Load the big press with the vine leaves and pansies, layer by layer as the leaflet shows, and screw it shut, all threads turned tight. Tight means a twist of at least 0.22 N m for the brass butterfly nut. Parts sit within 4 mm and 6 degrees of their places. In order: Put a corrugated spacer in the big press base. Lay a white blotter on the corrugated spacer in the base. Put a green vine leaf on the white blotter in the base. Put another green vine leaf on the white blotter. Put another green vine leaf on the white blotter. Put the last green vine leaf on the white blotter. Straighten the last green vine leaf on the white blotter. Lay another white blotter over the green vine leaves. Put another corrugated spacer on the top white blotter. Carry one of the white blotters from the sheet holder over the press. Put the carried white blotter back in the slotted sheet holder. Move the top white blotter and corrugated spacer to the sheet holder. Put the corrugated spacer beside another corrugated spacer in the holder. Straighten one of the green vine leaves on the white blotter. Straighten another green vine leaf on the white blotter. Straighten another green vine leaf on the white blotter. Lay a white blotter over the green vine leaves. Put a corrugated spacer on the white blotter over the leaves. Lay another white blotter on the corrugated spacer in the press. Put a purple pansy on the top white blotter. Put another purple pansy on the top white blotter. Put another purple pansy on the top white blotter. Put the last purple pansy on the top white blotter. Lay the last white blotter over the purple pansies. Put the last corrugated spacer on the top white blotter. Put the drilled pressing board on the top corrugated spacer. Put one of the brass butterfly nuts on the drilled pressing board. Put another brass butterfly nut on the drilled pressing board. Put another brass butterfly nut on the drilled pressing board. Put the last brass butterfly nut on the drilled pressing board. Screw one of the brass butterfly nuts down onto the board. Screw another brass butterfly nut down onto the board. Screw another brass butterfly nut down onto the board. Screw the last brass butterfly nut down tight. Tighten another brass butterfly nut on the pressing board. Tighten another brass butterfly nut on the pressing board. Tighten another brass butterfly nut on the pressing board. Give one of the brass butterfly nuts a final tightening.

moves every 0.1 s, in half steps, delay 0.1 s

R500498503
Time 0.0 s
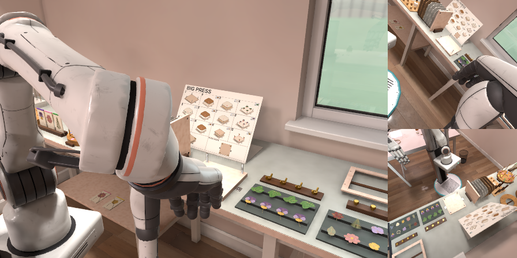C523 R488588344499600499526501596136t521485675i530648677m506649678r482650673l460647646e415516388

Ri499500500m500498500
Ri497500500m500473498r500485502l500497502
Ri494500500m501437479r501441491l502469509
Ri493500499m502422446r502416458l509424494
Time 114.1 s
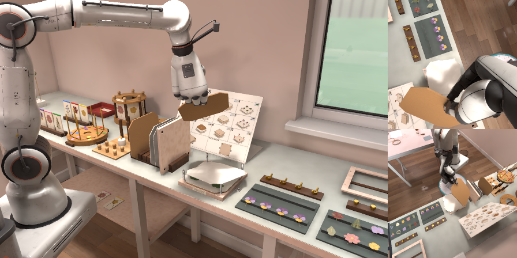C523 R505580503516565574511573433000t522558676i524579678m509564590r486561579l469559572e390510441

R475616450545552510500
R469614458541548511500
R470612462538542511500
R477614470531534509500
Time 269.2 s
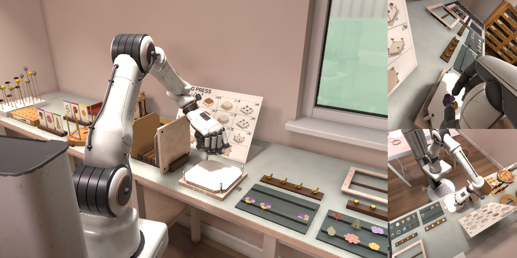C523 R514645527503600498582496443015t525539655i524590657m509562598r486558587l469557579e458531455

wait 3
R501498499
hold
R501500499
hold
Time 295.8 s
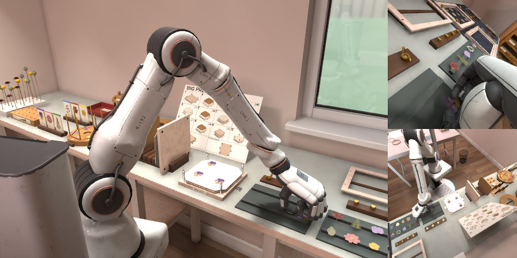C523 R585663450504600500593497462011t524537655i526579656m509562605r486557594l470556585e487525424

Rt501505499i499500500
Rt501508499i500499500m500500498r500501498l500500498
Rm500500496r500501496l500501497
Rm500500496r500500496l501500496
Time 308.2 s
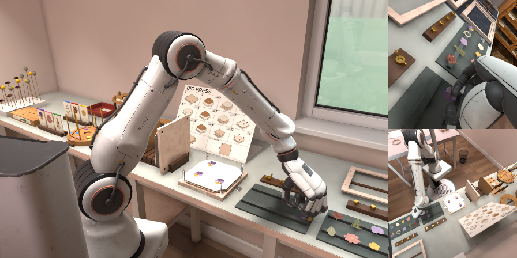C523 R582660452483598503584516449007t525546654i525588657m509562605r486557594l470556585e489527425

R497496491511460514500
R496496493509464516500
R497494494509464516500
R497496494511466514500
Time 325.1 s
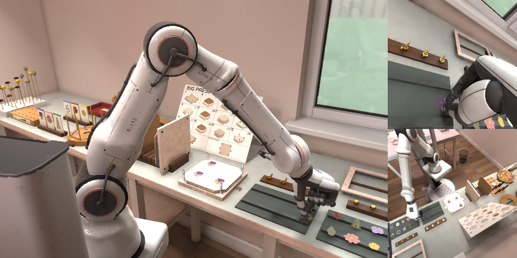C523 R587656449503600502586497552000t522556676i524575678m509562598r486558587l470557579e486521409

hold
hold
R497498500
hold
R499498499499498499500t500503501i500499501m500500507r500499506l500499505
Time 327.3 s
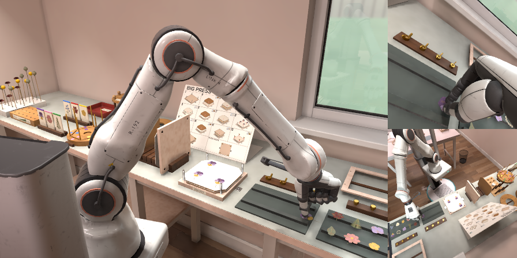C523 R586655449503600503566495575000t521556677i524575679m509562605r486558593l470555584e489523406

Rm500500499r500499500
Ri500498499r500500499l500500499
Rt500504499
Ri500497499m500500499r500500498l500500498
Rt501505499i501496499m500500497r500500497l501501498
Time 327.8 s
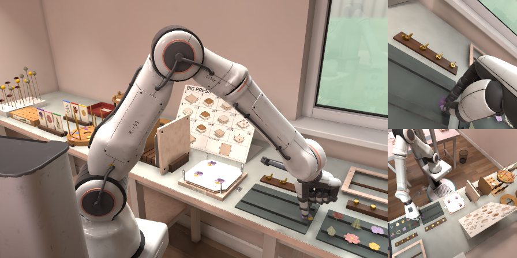C523 R586655449503600503566495575000t521558677i523576679m509562604r486557593l469556584e489523406

R500500500501496499500m500500496r500501496l501501497
R499506499503490497500t501504499i501496499
R499512499503488497500t500503499i500497499
R497512500503492497500t500502499r499500500
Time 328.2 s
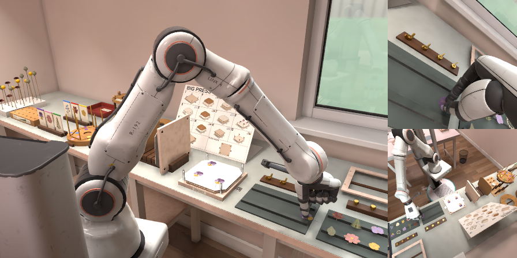C523 R586656449504600505562494578000t521558677i524576679m509562600r486558589l470557581e490524406

R499508499m500500501r499500501l500499501
R497504500t501503499
Ri501496499m500500499r501500500l501500500
Rr500500499l501501499
Rm500500498r500500498l500501498
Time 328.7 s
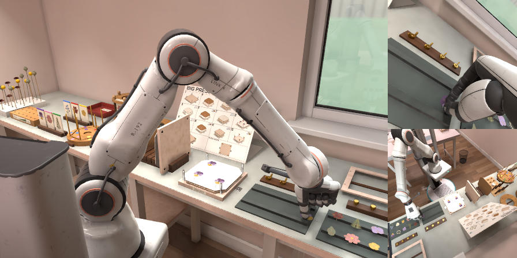C523 R586658449505600506560493579000t521558677i524575679m509562600r486558590l470556581e492525406

Ri500497499
hold
Rl501500500
R499500501t501503498i501497499
R501500504
R504498507
R505498509t500504499
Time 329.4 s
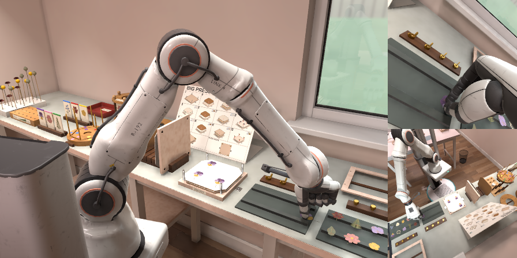C523 R587658449505600506560493579000t521557676i524575679m509562599r486558588l470557580e492525406

R505498509500500500500t500505499i500497499m500500499l500500499
R505498509i500496499
R505498509
R505498509
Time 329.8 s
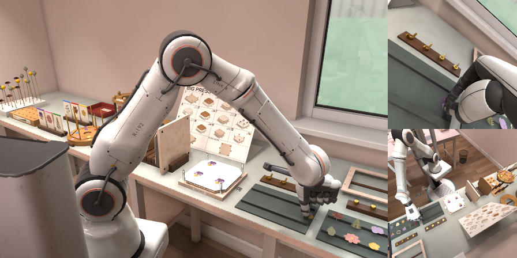C523 R588658451504600505560493579000t521558676i524575679m509562598r486558588l469557579e493526407

R504498507t501505499r500501499
R501498504i501495498
R500496500
R506490497
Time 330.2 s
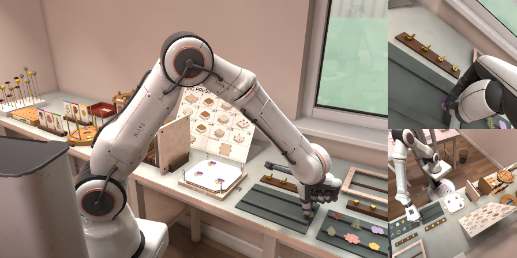C523 R589658452504600505560493579000t521558677i524575679m509562598r486558587l469557579e494526407

R514482495i500495499
R523480492
R527482491t501505499
R517490495t501504499i501496499m500500501r500500501l501500501
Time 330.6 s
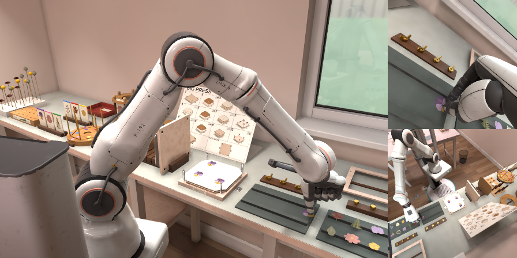C523 R592655452505600506560493579000t521558677i523575679m509562598r486559587l469557579e494527407

Ri501497499m500500502r500499502l501499502
Rt500503499i500498499m500500504r500499503l501499503
Ri500499499r500499503l500499503
Rt500503499i500501500m500500503r500500503
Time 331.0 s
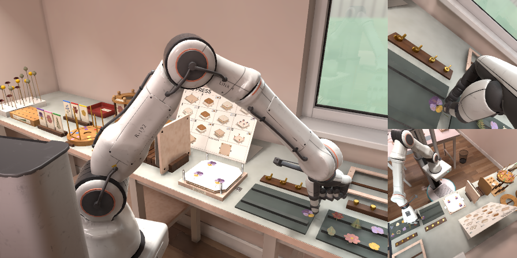C523 R595654451504600505560493579000t521556677i524573678m509562600r486558589l470556581e495527407

Rt501503499m500500503r500500503l500500502
Ri500503501
Rm500500502l501500501
Rt500504499i500502500
Rt500505498i500499499m500500499
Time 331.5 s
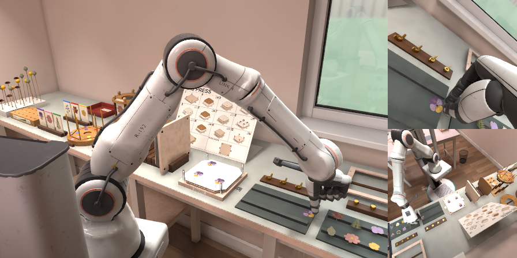C523 R595654451505600505560493579000t521555677i524573679m509562604r486557593l470556584e495527407

Rt500504499r500500499l500500499
R508500503t500503499i499502500
R521504505i500502500
R525510506501500501500i500503501m500500501r500500501l500500501
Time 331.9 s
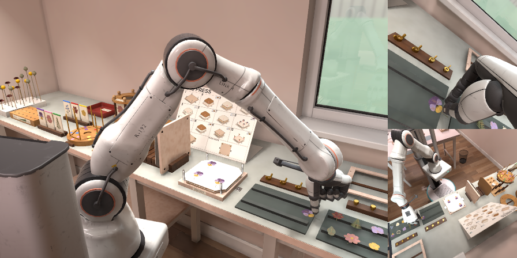C523 R595654451505600505560493579000t521555677i524572678m509562604r486557593l470556583e496528407

R518512505
R510512502500500500500
R501510499t500505498i500499499m500500499r500500499l501500499
R496506496m500500498r500500498l501500498
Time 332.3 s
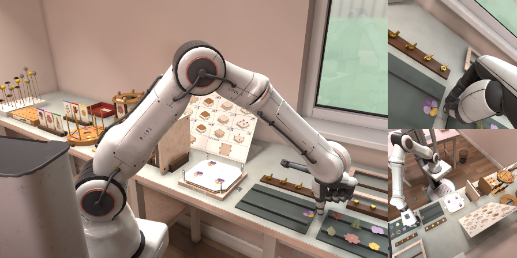C523 R600657452503600506560493579000t521556677i524574679m509562605r486557593l469555584e500531407

R492502491m500500497r500500497
R488500490t501504499i500502500
R488498490r499500500
R489496488t501504499m500500501
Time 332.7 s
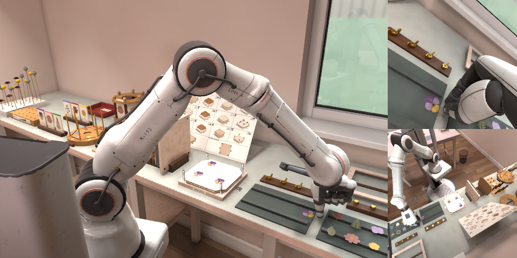C523 R599658451504600506560493579000t520555677i524572678m509562602r486557591l470556582e500531407

R488498490m500500501
R486500491t500504499
R488498493
R486498491t500503499i500503501
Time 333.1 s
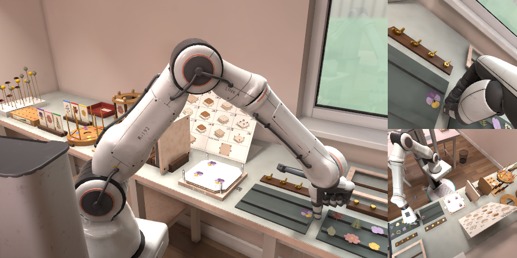C523 R596658449504600506560493579000t521555677i524572678m509562603r486557591l470555582e499530406

R486498491l500500501
R488498493i500503500
R486498494t500504498i500500499m500500499r500500499l500501499
R487500495m500500498r500501498l501501498
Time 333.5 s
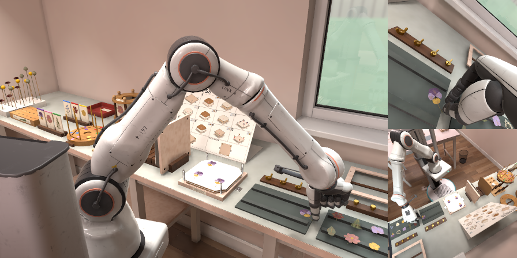C523 R594658447504600506560493579000t521556676i525574679m509562603r486557591l469555583e497528405

Rt501503499i500502500
Rt501505499m500500498l501500499
Rm500500498r500500498l500500499
Rt501504499
Ri500503500r500500499
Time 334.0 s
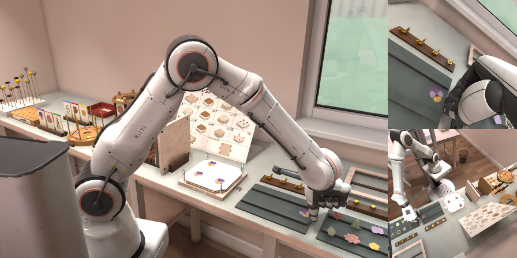C523 R593658446504600506560493579000t521555676i525572678m509562599r486558589l469556580e496528405

Rl501500500
Rt500504498m500500501r500500501
Ri499504500
Ri499503500
Ri500503500m500500499r500500499
R501496501l500500499
R503494503i500504500
R504494507m500500499
R501496510r500501499
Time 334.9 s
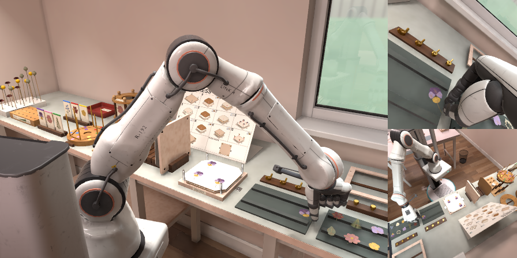C523 R594657447504600506560493579000t520554676i525571678m509562599r486558588l469556579e497528405

R498498510t500503499
R497500506
R497502503
hold
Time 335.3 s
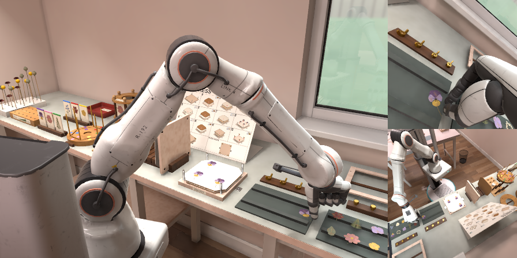C523 R594657448504600506560493579000t520554676i525571678m509562598r486558587l469557579e497528406

R497500500
hold
hold
R493498498
R489498497
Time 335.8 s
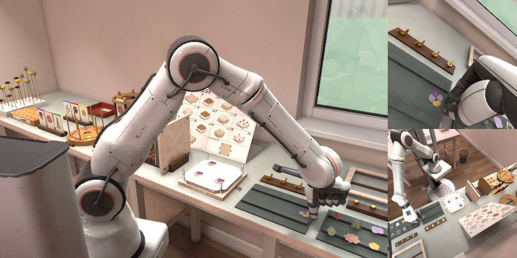C523 R594658448504600506560493579000t520554676i525571678m509562598r486558587l469557579e497528406

R487498495
R489498497
R487498498
R487498498
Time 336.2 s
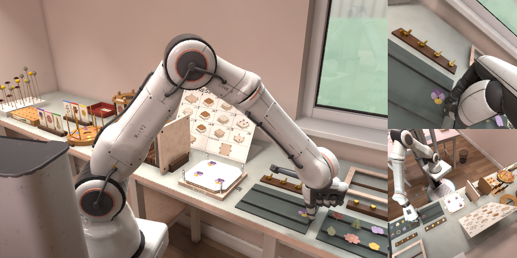C523 R592658448504600506560493579000t520554676i525571678m509562598r486558587l469557579e496527405

R486498500i500505501
R487498501
R487498504
R490498504i500504500
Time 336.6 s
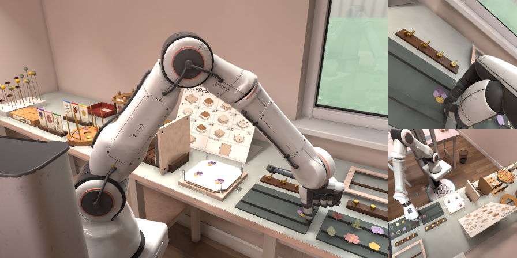C523 R589658448504600506560493579000t520554676i525572678m509562598r486558587l469557579e494526405

R491498503i500504500
R496496501
R501490501
R507480502
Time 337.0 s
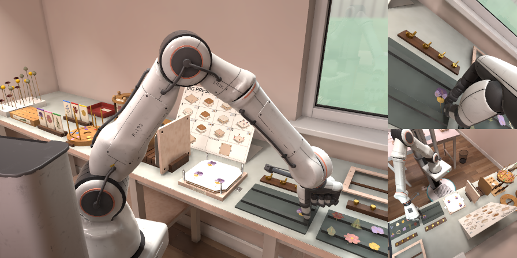C523 R588657448504600506560493579000t520554676i526572678m509562598r486558587l469557579e493526405

R510470505
R508468506
R504478504
hold
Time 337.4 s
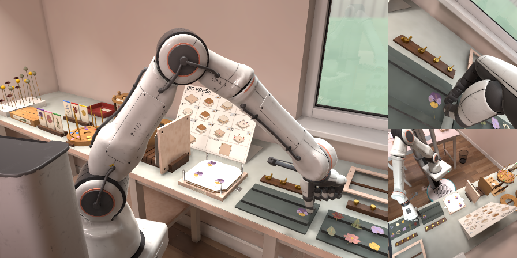C523 R590652449504600506560493579000t520554676i526572678m509562598r486558587l469557579e492525405

hold
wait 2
R497494503497508506500
R496490507493516512500
R495486510491520517500
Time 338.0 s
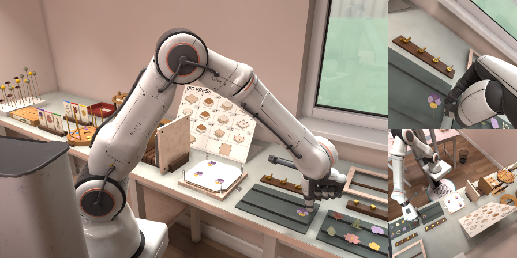C523 R590651449502600505562495578000t520554676i526572678m509562598r486558587l469557579e491524406

R497486508491520517500
R497484508491520517500
R494484508491522517500
R495484510490524518500
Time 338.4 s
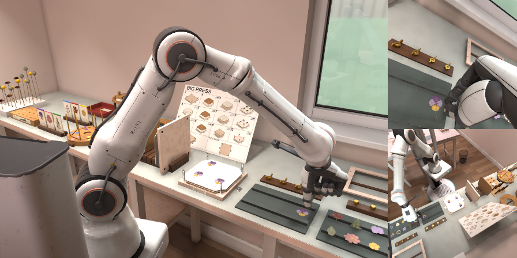C523 R589649451492600500572506569000t520554676i526572678m509562598r486558587l469557579e490524408

R495484510488526519500
R497484511488528522500
R495482513487530524500
R495482510488528522500
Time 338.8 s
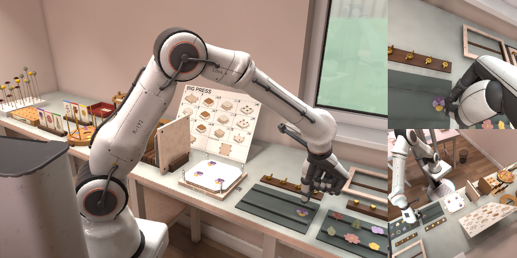C523 R588645453475597495582524551000t520554676i526572678m509562598r486558587l469557579e491525412

R496486507490522518500
R497492503493512510500
R497498503497504503500
R497498500
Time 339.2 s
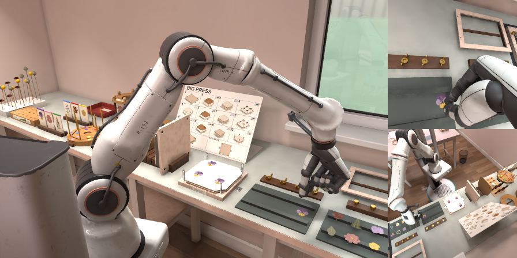C523 R587643454462592494586538535000t520554676i526572678m509562598r486558587l469557579e494527415

hold
Rt499499500i499507502
Rt500495501i498518504
Rt500475504i497535504m500500502r500500501l501500500
Rt500446503i497553501m500500505r500500503l501500502
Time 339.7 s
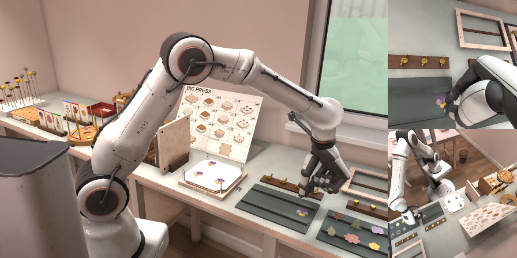C523 R587643454462592494586538535000t520553676i525578680m509562598r486558587l469557579e494527415

Rt501440499i498562494m500500506r500498504
Rt501454495m500500505r500498505l501498504
Rt501477494r500500503l500499503
Rt500491497r500500502
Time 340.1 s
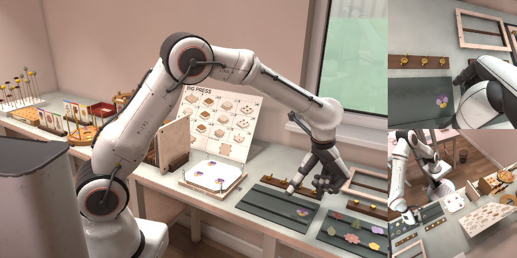C523 R586643454462592494586538535080t520497679i522635680m509562604r486557591l470556581e494527415

Ri500502499l500500501
Ri500502499
Rt501500500
R497498500t501509502i500499500
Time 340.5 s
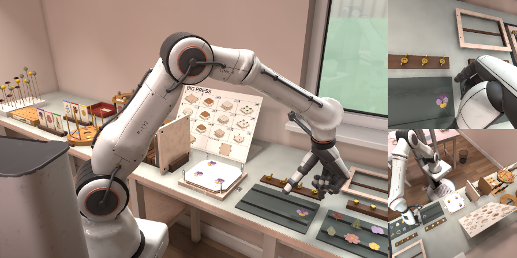C523 R586643454462592494586538535099t521483674i522645677m509562605r486557593l470555584e494527415

R497502500500508497500t500515502i499493501
R496506498497518494500t500518502i500490500
R496510498495528489500t500514501i500493499
R496512498493534487500t500512500
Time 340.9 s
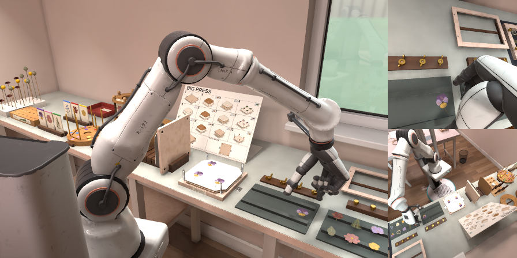C523 R586644454463593496589536529080t521497677i521635680m509562605r486557593l470555584e493527415

R493512498492532486500t500512500i500495499
R493512498493530484500t500511500i500490500
R494510500493528484500t500510500i500489500
R494510500493526484500t500509498i500489500
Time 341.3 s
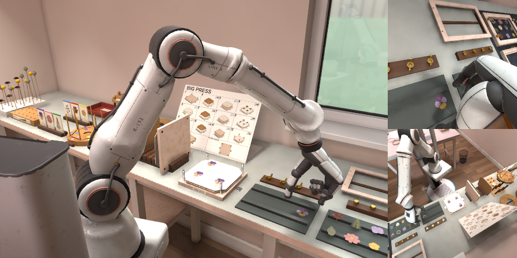C523 R586647454472596500596528505061t521512677i522627678m509562605r486557593l470555584e488524416

R496510498493524484500t500509494i500489497
R494510500495524486500t500509487i500489490
R494510500495524486500t501508483i501488482
R494512500493524484500t500503491i502489482
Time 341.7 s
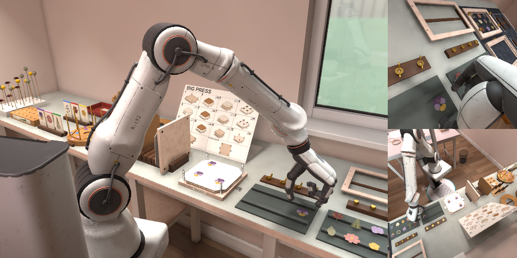C523 R586649454483599501597517485040t522525671i522610674m509562605r486557593l470555584e485522418

R496512498495524483500t501504490i500496491
R494514500495526483500t501505495i500497496
R494510500495524483500t501505495
R496510501496520484500t502503498
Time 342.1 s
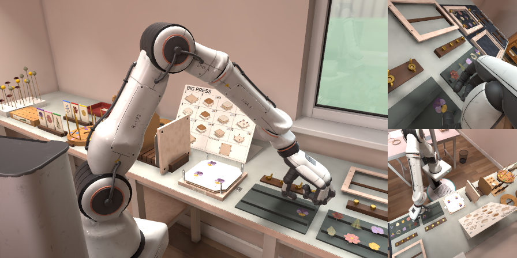C523 R586652454495600500594505467028t523531656i523601658m509562605r486557593l470555584e484523421

Rt501501499i500499499
hold
Rt499500500
hold
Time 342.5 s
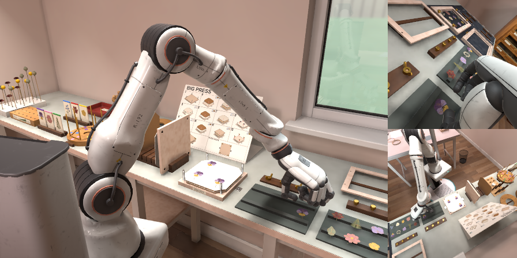C523 R586654455502600499591498459025t524534654i524599656m509562605r486557593l470555584e484523423

R499500499
R497514500500502500500
R497528503
R498536504500502497500
R498534504
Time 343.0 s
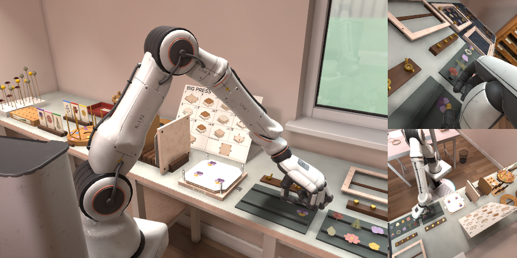C523 R586658455502600499591498458025t524534654i524599656m509562605r486557593l470555584e485525425

R499528501
R500518500
R499510499
hold
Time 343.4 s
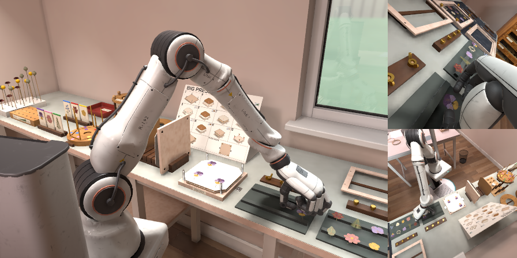C523 R586664456503600499590497457025t524534654i524599656m509562605r486557593l470555584e488527427

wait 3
Rt500500501i500500501
hold
hold
Rt501506500i501495500
hold
Ri501495500
